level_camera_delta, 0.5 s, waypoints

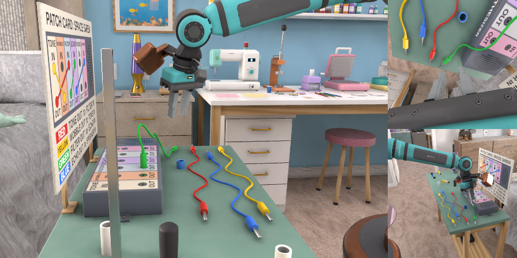R -43 173 898, -17 96 20, -75 0 -66, 27. Camera 300, 0 24 97, 100 -1 0

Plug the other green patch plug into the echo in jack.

R490548536529596509500
